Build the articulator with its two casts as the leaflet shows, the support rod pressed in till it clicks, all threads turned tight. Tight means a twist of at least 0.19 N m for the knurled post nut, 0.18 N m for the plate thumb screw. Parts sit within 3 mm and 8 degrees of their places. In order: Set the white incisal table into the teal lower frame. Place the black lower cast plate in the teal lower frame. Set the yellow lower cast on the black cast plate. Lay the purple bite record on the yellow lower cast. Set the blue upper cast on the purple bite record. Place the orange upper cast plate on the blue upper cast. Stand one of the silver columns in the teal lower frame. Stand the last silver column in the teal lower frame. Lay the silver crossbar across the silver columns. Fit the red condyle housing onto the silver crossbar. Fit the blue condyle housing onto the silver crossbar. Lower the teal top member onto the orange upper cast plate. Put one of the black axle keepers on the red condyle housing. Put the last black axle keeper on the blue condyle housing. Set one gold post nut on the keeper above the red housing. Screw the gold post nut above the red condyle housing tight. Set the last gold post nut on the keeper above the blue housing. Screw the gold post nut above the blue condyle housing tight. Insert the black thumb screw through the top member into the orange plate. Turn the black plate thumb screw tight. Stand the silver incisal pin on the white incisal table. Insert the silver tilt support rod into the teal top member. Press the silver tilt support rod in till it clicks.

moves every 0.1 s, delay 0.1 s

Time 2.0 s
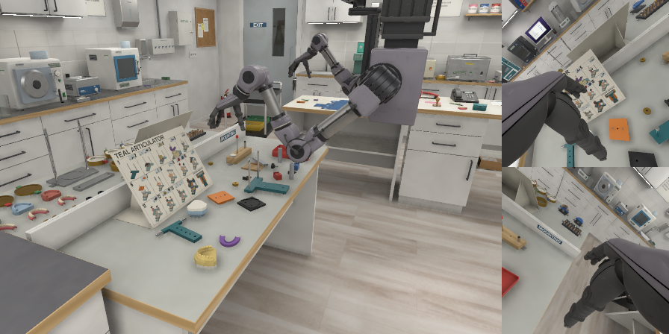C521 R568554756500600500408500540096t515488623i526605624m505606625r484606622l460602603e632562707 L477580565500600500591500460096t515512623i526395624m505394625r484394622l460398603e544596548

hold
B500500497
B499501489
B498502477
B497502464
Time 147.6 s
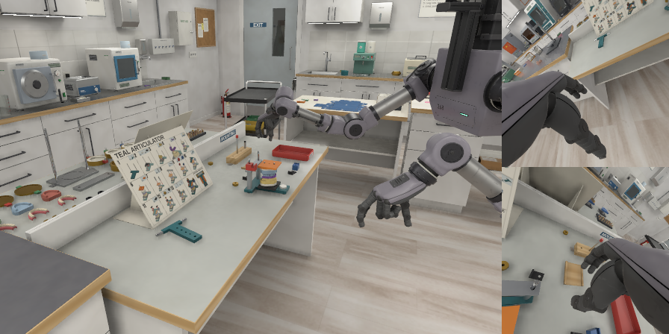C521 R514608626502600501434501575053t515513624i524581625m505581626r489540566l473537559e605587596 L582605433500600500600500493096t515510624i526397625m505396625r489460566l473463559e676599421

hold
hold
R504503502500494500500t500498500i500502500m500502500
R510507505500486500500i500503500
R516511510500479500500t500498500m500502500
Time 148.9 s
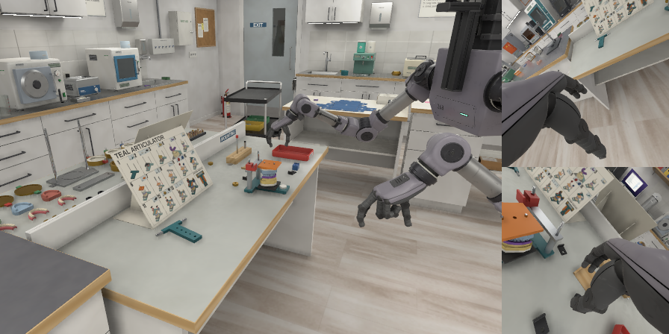C521 R533622637501600502401501488058t515511624i524583625m505583625r489540566l473537559e634598634 L582605433500600500600500493096t515510624i526397625m505396625r489460566l473463559e676599421

R524517514498466500500
R524517515498466500500
R524517515499465500500
R524517515499465500500
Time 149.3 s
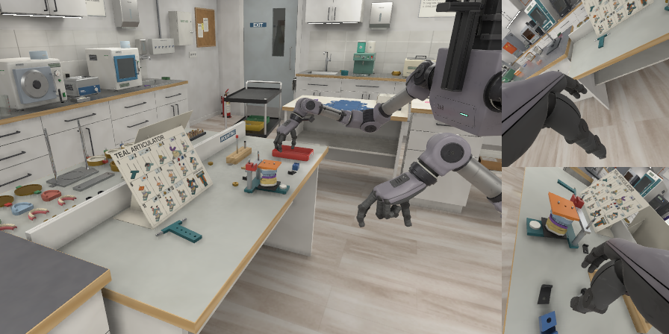C521 R543629643500600501418501442058t515510624i524583625m505583625r489540566l473537559e640591646 L582605433500600500600500493096t515510624i526397625m505396625r489460566l473463559e676599421

R524517515499466500500
R522521514499468499500
R520526513499471499500
R513529507499481500500
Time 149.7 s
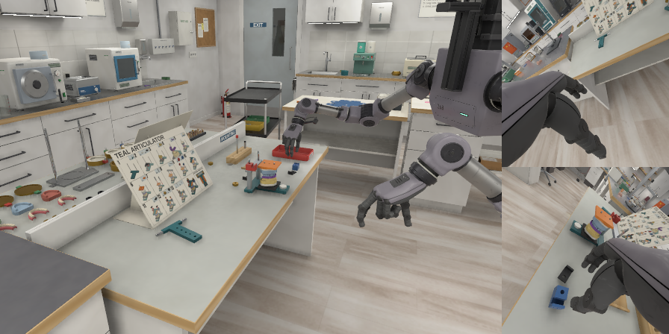C521 R554639649500600500459500409058t515510624i524583625m505583625r489540566l473537559e637588647 L582605433500600500600500493096t515510624i526397625m505396625r489460566l473463559e676599421

R506527503500491500500
R502518501
R500506500
hold
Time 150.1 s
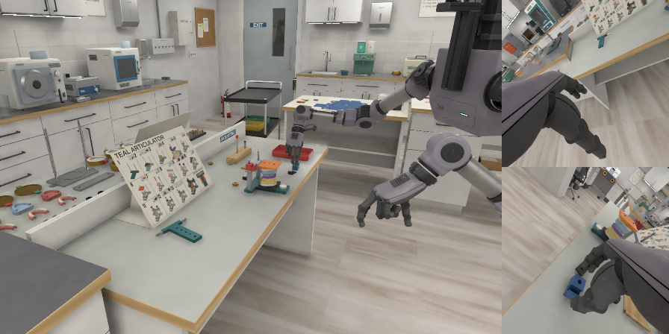C521 R555646650500600500466500406058t515510624i524583625m505583625r489540566l473537559e634589644 L582605433500600500600500493096t515510624i526397625m505396625r489460566l473463559e676599421

hold
R500508500
R500515501
R500517500
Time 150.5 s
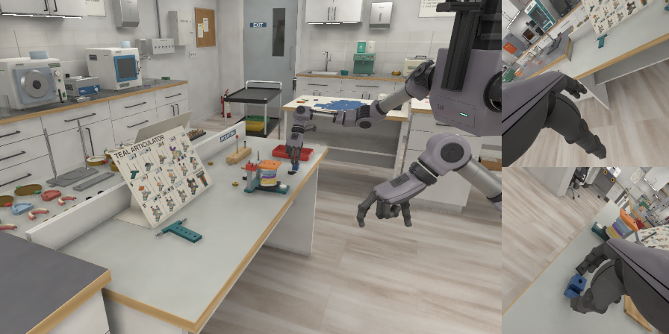C521 R555648650500600500466500406058t515510624i524583625m505583625r489540566l473537559e633589642 L582605433500600500600500493096t515510624i526397625m505396625r489460566l473463559e676599421

R500512500
R500507500
hold
hold
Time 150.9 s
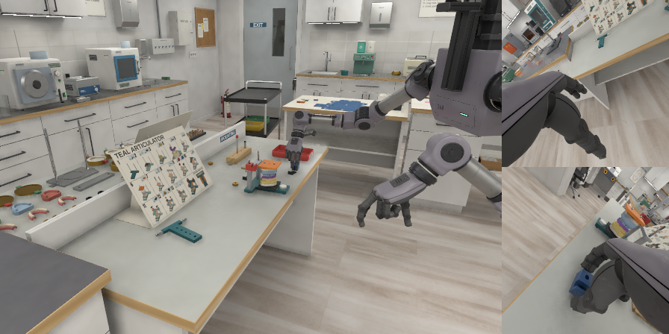C521 R555653650500600500466500406058t515510624i524583625m505583625r489540566l473537559e632590641 L582605433500600500600500493096t515510624i526397625m505396625r489460566l473463559e676599421

hold
R500500500
Rt500502500i500498500m500498500
Rt500506500i500495500m500495500
Rt500509500i499492500m500491500
Rt500511500i499490500m500489500
Rt500501500i500499500m500499500
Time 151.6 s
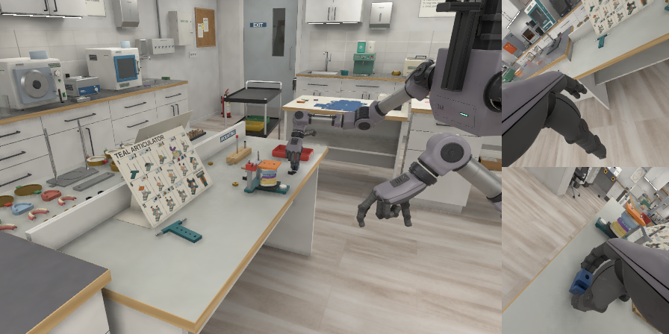C521 R555653650500600500466500406042t515518624i523576625m505575626r489540566l473537559e632590641 L582605433500600500600500493096t515510624i526397625m505396625r489460566l473463559e676599421

Rt500506499i500497499m500497499r500500499l500500499
Rt501512498i500495499m500495498r500500497l500500498
Rt501518497i499491499m500491498l500500497
Rr500500497
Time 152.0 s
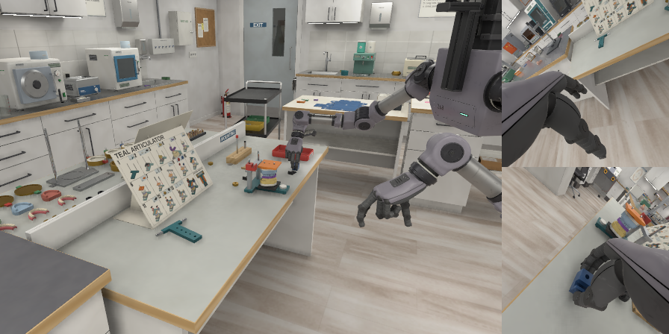C521 R555653650500600500466500406037t515521624i523574625m505574625r489540564l473537558e632590641 L582605433500600500600500493096t515510624i526397625m505396625r489460566l473463559e676599421

Rt501516497i499491499m500491498r500500497l500500498
Rm500490497r500500497l500500498
Rr500500497l500500498
Rr500500497l500500498
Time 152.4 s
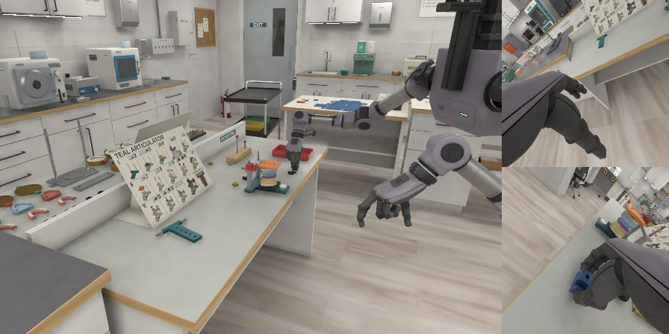C521 R555653650500600500466500406037t515521624i523573625m505573625r489540561l473537555e632590641 L582605433500600500600500493096t515510624i526397625m505396625r489460566l473463559e676599421

R500498500
R500488500t502517496r500501498l500501498
R500475500
R500462501
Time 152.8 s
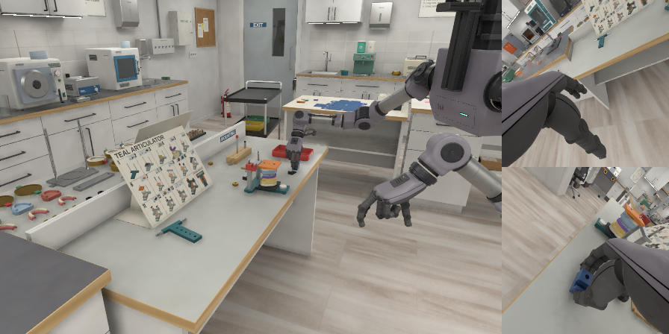C521 R555649650500600500466500406037t515521624i523573625m505573625r488540558l473538553e634589643 L582605433500600500600500493096t515510624i526397625m505396625r489460566l473463559e676599421

R500455500r500501499l500501499
R500451500
R499450499
R496446496499503501500m500491498r500501499l500501499
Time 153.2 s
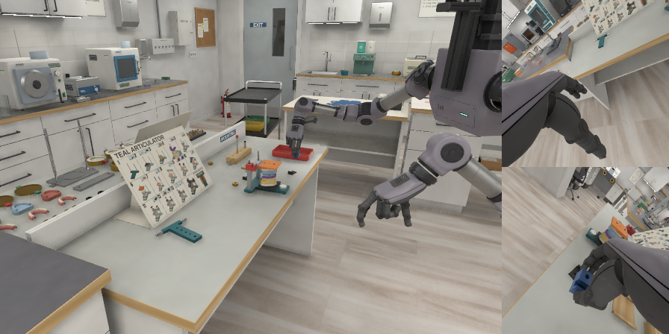C521 R555630650500600500466500406037t515521624i523573625m505573625r488542557l473539552e637583651 L582605433500600500600500493096t515510624i526397625m505396625r489460566l473463559e676599421

R491446492499509502500
R482458483498519503500
R473473474497528505500
R469487469496532507500
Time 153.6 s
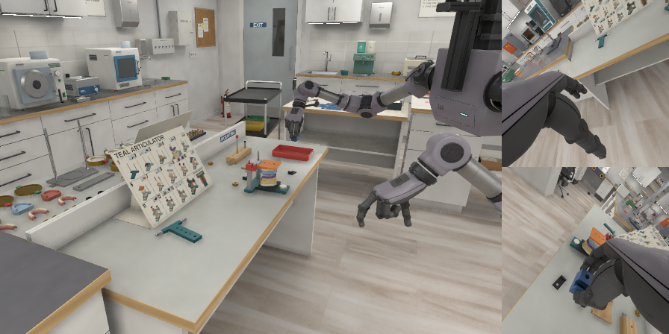C521 R548610643495600499444497417037t515521624i523573625m505573626r488542556l472540551e639580655 L582605433500600500600500493096t515510624i526397625m505396625r489460566l473463559e676599421

R467495468496533508500
R466500468496534508500
R466501468497534508500
R467501469497534508500
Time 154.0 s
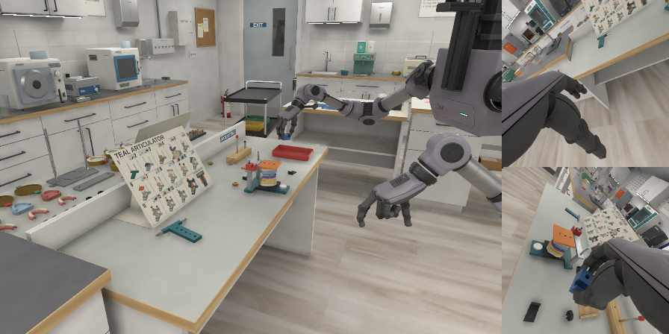C521 R536608632486599498416487448037t515521624i523573625m505573626r488542556l472540551e637593642 L582605433500600500600500493096t515510624i526397625m505396625r489460566l473463559e676599421

R467501468497534508500
R467501468497534507500
R467501468498534507500
R468502468498533506500
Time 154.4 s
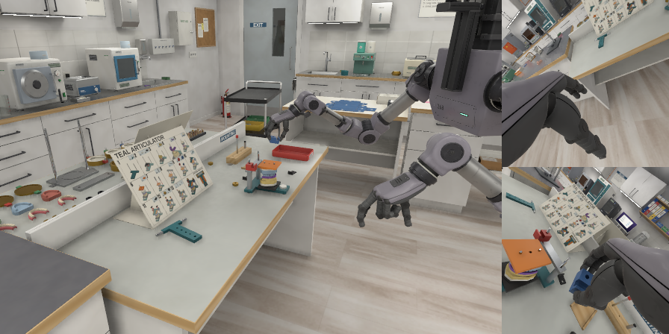C521 R520608618475597503403475501037t515521624i523573625m505573626r488542556l472540551e627605612 L582605433500600500600500493096t515510624i526397625m505396625r489460566l473463559e676599421

R471504470499530506500
R478510477500522504500
R487517485500513503500
R495515493
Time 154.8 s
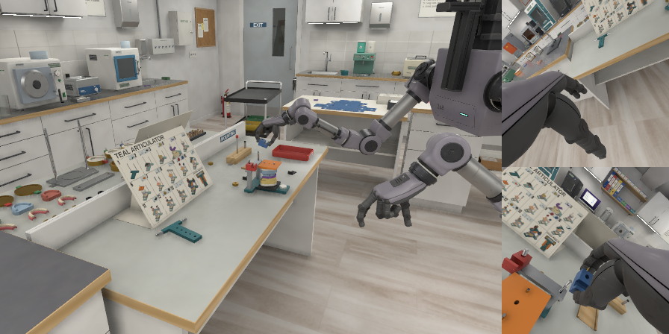C521 R511612608471595510410469532037t515521624i523573625m505573626r488542556l472540551e622604591 L582605433500600500600500493096t515510624i526397625m505396625r489460566l473463559e676599421

hold
R499501500501500500500
hold
hold
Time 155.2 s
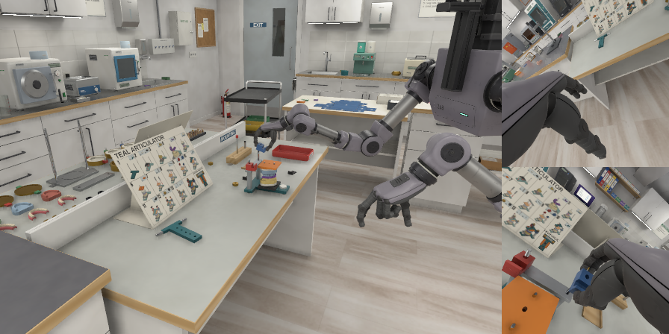C521 R510613608471595511411469532037t515521624i523573625m505573626r488542556l472540551e622604590 L582605433500600500600500493096t515510624i526397625m505396625r489460566l473463559e676599421

R500501500500499501500
R500503500500498501500
hold
R499502500
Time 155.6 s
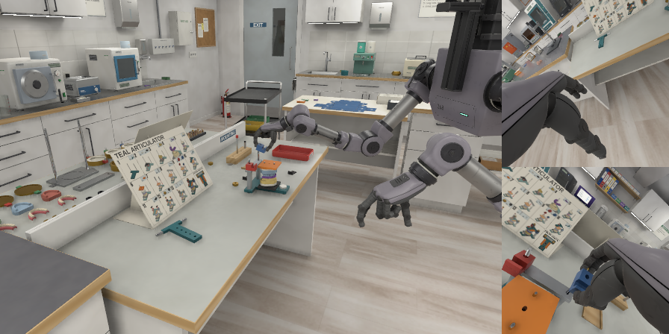C521 R510614608470595510410468531037t515521624i523573625m505573626r488542556l472540551e623605590 L582605433500600500600500493096t515510624i526397625m505396625r489460566l473463559e676599421

R498501501
R497501501
R498500501499500500500
R498501501499500498500
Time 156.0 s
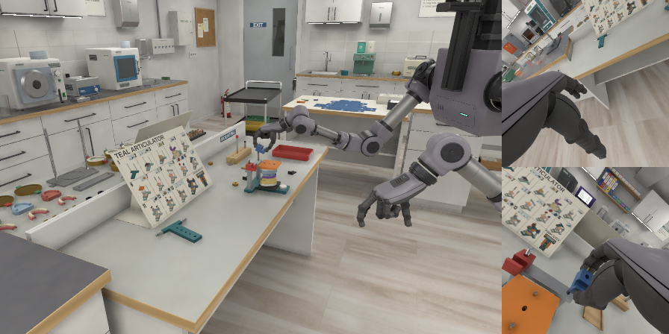C521 R509615608470595510410468531037t515521624i523573625m505573626r488542556l472540551e622604590 L582605433500600500600500493096t515510624i526397625m505396625r489460566l473463559e676599421

R497501502497500492500
R495499502495500486500
R494497502493500482500
R495498501493500481500
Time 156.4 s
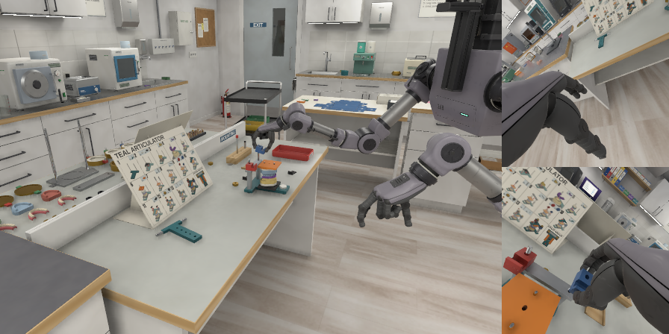C521 R509615608483598505407482532037t515521624i523573625m505573626r488542556l472540551e614598592 L582605433500600500600500493096t515510624i526397625m505396625r489460566l473463559e676599421

R496499501496500486500
hold
hold
hold
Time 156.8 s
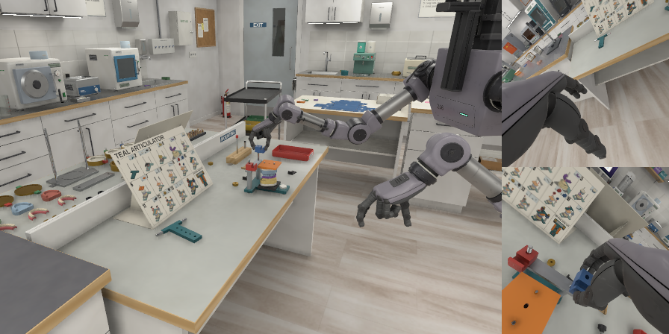C521 R508615608499600500406499533037t515521624i523573625m505573626r488542556l472540551e608592592 L582605433500600500600500493096t515510624i526397625m505396625r489460566l473463559e676599421

R500513500
R500526500499501500500
R501528500
R500519500
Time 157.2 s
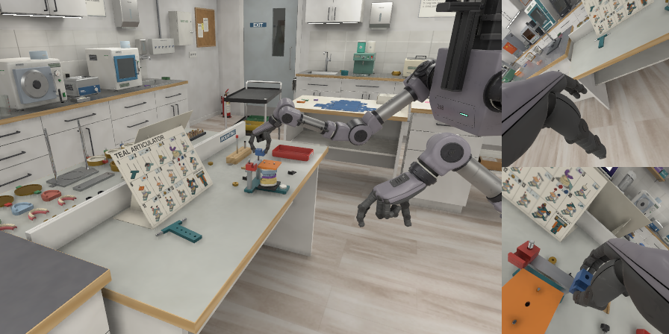C521 R508623608499600500406499534037t515521624i523573626m505573626r488542556l472540551e610594592 L582605433500600500600500493096t515510624i526397625m505396625r489460566l473463559e676599421

R500511500
hold
hold
hold
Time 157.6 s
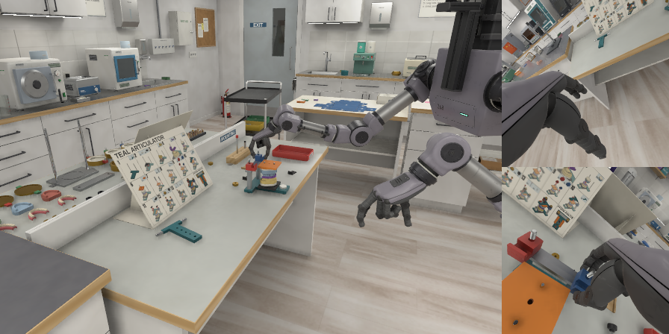C521 R508625608499600500406499534037t515521624i523573626m505573626r488542556l472540551e611594592 L582605433500600500600500493096t515510624i526397625m505396625r489460566l473463559e676599421

Rt500508499i500496499m500496499
Rt500500501i500499500m500499500
Rt500499500i500501500m500501500
hold
Rt500500499i500501500m500501500
Rt500499500i500501500m500501500
Rt500495500i500505500m500505500
Rt500494500i501505500m500506500r500498505l500499504
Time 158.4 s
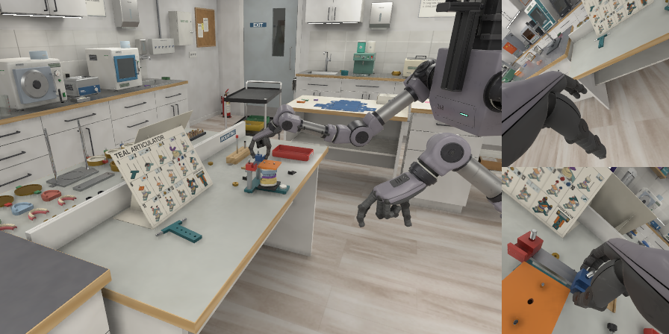C521 R508626608499600500406499534042t515518624i523575626m505575626r488542556l472540551e611594592 L582605433500600500600500493096t515510624i526397625m505396625r489460566l473463559e676599421

Rt500496500m500504500r500498506
Rr500498508l500499505
Rl500499504
Rr500500504l500499504
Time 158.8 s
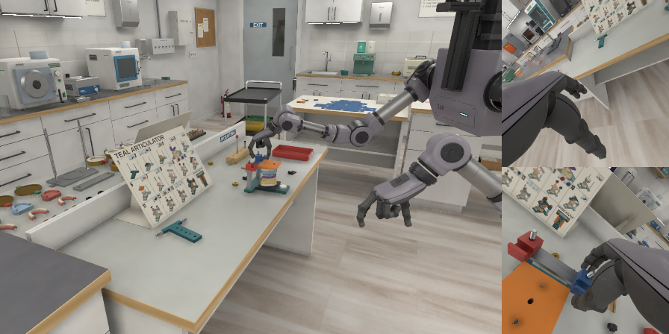C521 R508626608499600500406499534051t515514624i523580626m505580626r489540564l473538556e611594592 L582605433500600500600500493096t515510624i526397625m505396625r489460566l473463559e676599421

R500494500m500500499
R500484500
R499474500l500500501
R500468500
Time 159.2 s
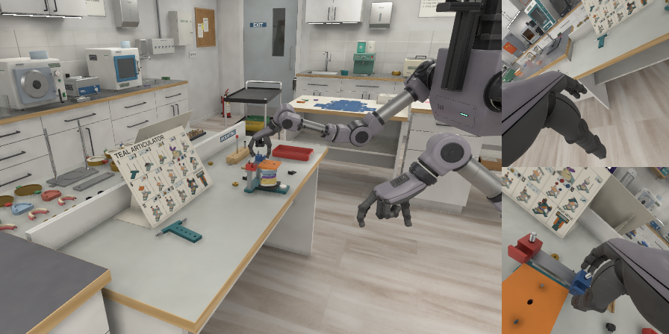C521 R508621608499600500406499534051t515514624i523580626m505580625r489540566l473538559e610593592 L582605433500600500600500493096t515510624i526397625m505396625r489460566l473463559e676599421

R500469500
R500473500
R500481500
R500491500
